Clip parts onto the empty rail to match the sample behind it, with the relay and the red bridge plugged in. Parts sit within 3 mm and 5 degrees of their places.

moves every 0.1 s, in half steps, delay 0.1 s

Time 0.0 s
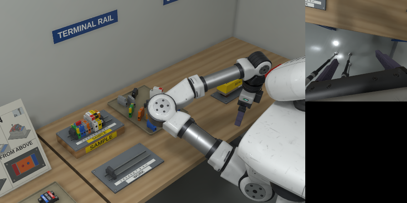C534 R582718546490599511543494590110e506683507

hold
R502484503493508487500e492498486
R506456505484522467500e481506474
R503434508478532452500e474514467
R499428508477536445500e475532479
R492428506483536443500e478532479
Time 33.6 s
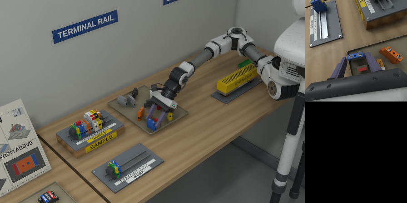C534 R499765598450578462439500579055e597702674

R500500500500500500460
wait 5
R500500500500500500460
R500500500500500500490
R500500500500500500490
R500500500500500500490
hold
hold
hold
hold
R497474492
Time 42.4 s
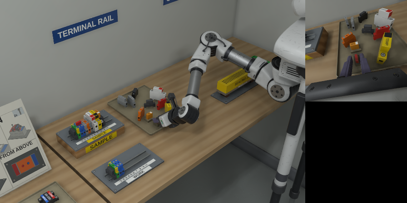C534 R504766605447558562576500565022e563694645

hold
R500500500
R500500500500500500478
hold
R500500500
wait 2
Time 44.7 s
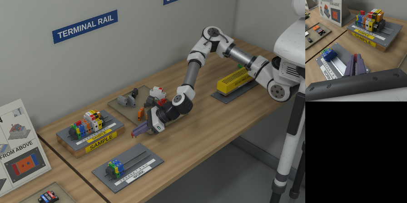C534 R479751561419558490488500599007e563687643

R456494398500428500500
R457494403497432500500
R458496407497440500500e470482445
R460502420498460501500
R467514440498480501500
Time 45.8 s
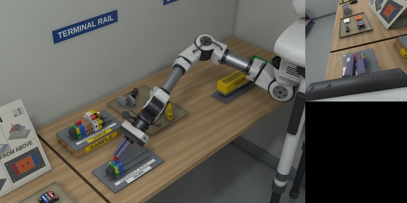C534 R464752530439557445433501575007e554690629

R502510499
R502514499
R502514499
R500516500
R500518500
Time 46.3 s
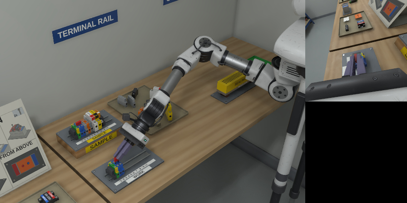C534 R465755530439557445433501575007e553692629

R500522500
R500520500
R501510502
R501506502
hold
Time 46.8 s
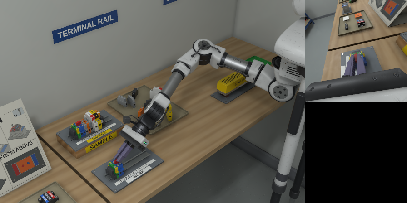C534 R465757530438556445433500575007e553696630

R500504500
hold
hold
R500502500500500500515
R500500500
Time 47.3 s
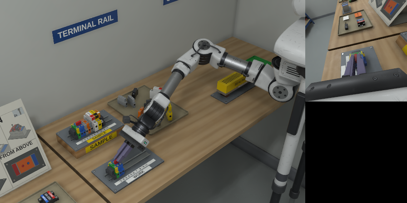C534 R465757530439557445433501575007e553696630

hold
hold
hold
hold
hold
hold
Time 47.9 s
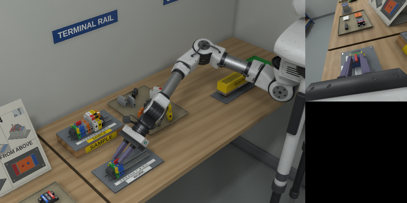C534 R465757530439557445433501575022e553696630

R512478521e515466511
R523456545502500499533e532448531
R525452578e546464560
R521470598502502496500e550500580
R515488613504504495500e553500577
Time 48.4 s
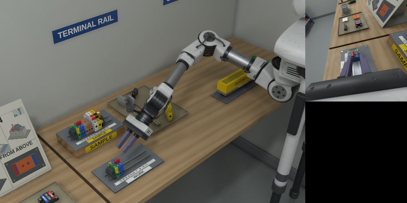C534 R469750541439558446434500575022e558689636

R513496614505504494500e554490565
R511500615505502494500
R510502616507504493500
R510504616507504493500
R511502615505504494500
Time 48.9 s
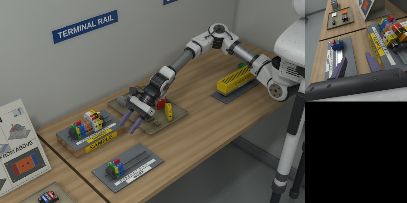C534 R471749570440564451436500577055e572689653

R510502616505504494500
R508502617505504494500
R510504616507504493500
R510504616507504493500
R510502616505504494500
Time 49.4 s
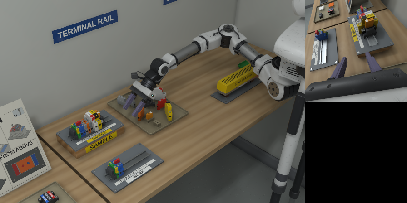C534 R474750596442569456439500579055e585695666

R510502616504504492500
R510504616504504492500
R510502616505504494500
R509504615505504494500
R508504610504504495500
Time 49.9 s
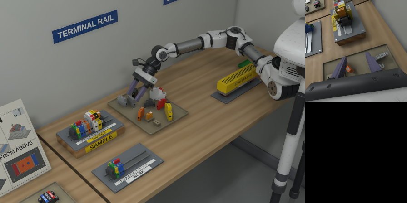C534 R477750629445574461442500581055e595701673

R506514587
R502522560
R499518530
hold
hold
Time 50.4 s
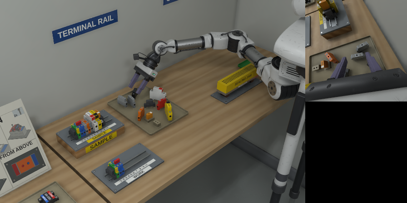C534 R477754645446576463443500582055e598706675

hold
hold
R495520496
R491542494
R488552494
R491544494
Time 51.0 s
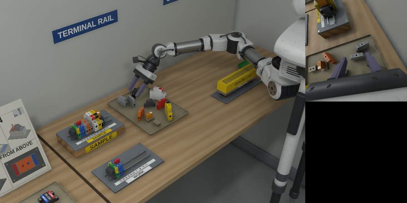C534 R476759645446576463443500582055e597708675

R494528495
R496518498
R497510500
hold
hold
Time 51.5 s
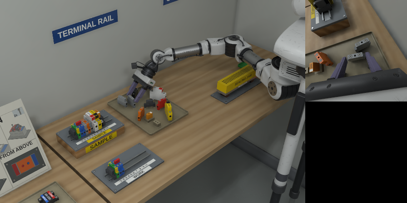C534 R475765644446576463443500582055e595712674

R500498500500500500460
R500498500500500500460
R500500500500500500460
hold
R500500500500500500460
R500500500500500500490
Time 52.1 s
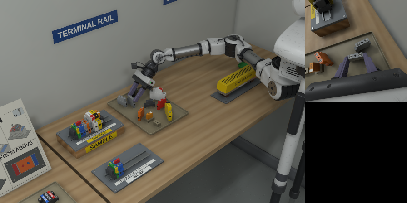C534 R475765644446576463443500582041e595712674

R500500500500500500490
R500500500500500500490
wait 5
R500466500
R501432494
R501404467
R500404431500498500500
R498424395500496500500
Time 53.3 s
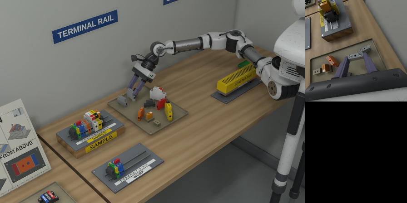C534 R475751640446576463443500582041e596706674

R499452375500494500500
R499480362
R500496360500496500500
R500506357500494500500
R501512358500494500500e447464454
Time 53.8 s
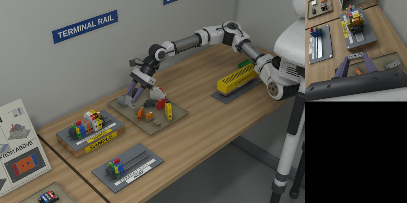C534 R475742607448576461440499580041e589693668

R500516360498494501500e443466448
R500518360e440476444
R500518360500494500500e436500445
R500518360500494500500e434506439
R497522362
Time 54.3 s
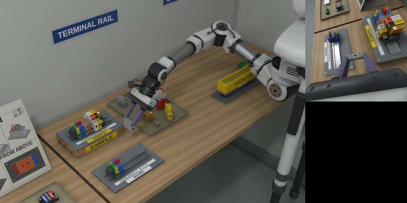C534 R475747572450576458436500577041e574687655

R495524363498496501500
R488534371500496500500
R480544384500496500500
R474546413
R475542444
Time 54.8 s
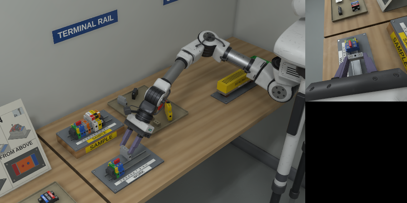C534 R472755539452576456433500574041e557689634

R484526477
hold
hold
hold
hold
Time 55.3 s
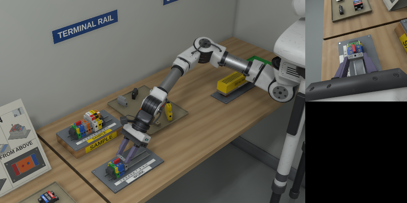C534 R470760534451576456433500575041e553693628

R498506497
R496512495
R496518495
R497520500500498500500
R499526498
R500534500
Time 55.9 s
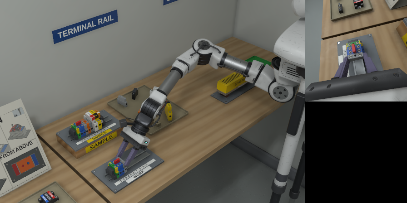C534 R469763534451575456433500574041e552695627

R500538500
R500538500502500496500
R500528500
R500516500
R500504500
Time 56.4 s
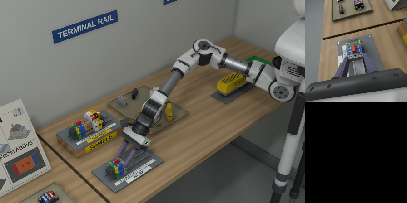C534 R469763534450574455433500574041e552696627

R500494500
R500492500
hold
hold
R500496500500500500514
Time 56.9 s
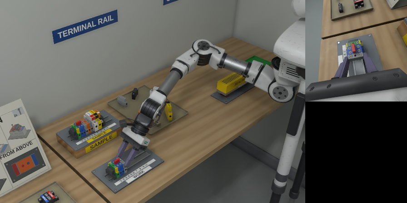C534 R469763534452576456433500574041e552695627

R500500500
hold
hold
hold
hold
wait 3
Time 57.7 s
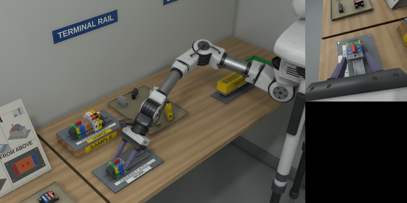C534 R469763534452576456433500574055e552695627

R512478521500502500500
R523456542499504498500
R530452569502516499500e541456554
R528468583502528496500e542472558
R524480588502536496500e540492560
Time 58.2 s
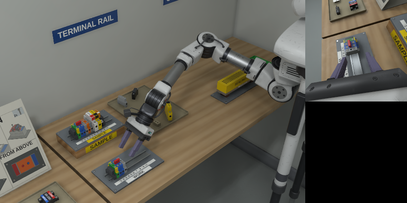C534 R473756543449576460438500579055e556690633

R520488589500538497500e537496552
R519494588502540499500e536496546
R519494588503540498500e532508544
R519496588502540496500e531506539
R517496589502540496500e532494534
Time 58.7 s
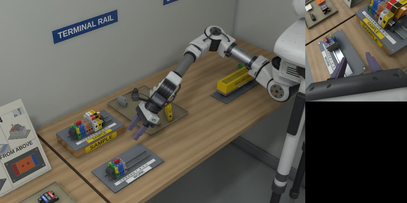C534 R479753566440578480468500595055e566689647

R519496588502540496500e533482528
R520496586500540497500e532498531
R522498588500540497500e530514535
R520498589499540496500e529512531
R522496588499540496500
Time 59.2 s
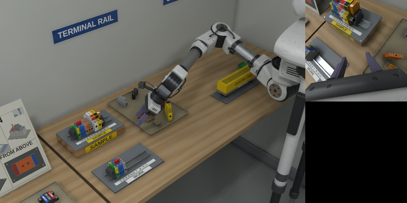C534 R483752588439579501503501600055e574689655

R522496588502538496500
R524496591500536497500
R522500592500534497500
R517510582500522497500
R510516559502510499500
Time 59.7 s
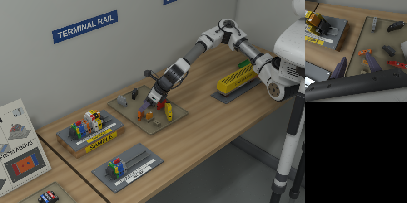C534 R489751611445581519533500594055e582687662

R505514534
hold
hold
hold
hold
R496524501
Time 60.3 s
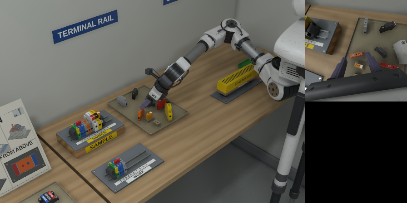C534 R490754617445581521535500594055e586688665

R490546503
R487554502
R490544503
R494530502
R497518502
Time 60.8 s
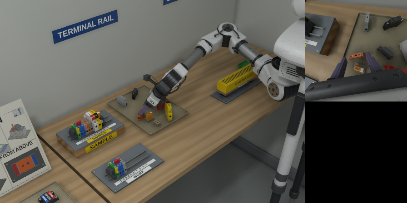C534 R488763617446581521535500594055e583693665

R498508501
hold
hold
R500500500499498498460
R500500500499498498460
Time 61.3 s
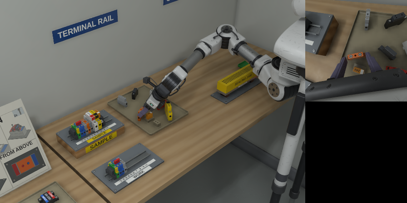C534 R487765617445581521535500594055e583695665

R500500500500500500460
R500500500500500500460
R500500500500500500490
R500500500500500500490
R500500500500500500490
hold
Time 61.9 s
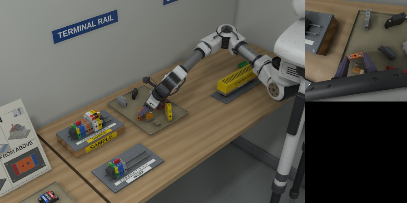C534 R487765618446581520535500594041e583695665

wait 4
R497472490
R496448474500498500500
R489442444500486500500e486466481
R484462420500474500500
R482480407500466500500
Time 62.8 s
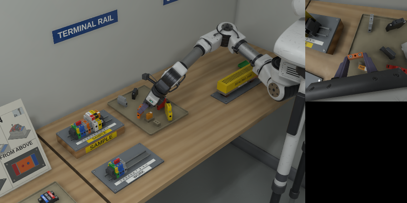C534 R487759614446582519534500594041e582691663

R482492407500462500500
R484496410498460501500
R483500411498460501500
R484502413498460501500
R486504412500460500500
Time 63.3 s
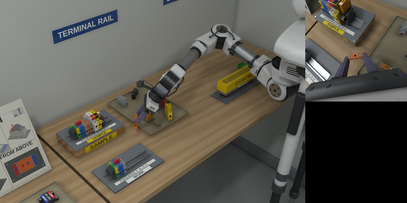C534 R482755589442581500500500600041e574692657

R486502412500460500500
R486502412500460500500
R486502412500460500500
R488504412498460501500
R488504412498460501500
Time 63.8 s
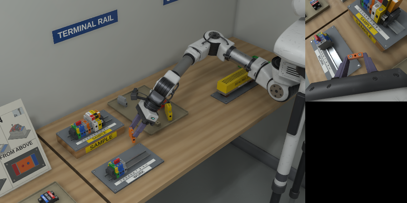C534 R478755567446582480465500594041e565696649

R487504413500460500500
R483504408500462500500
R482510407500466500500
R480518421500478500500
R481524442500490500500
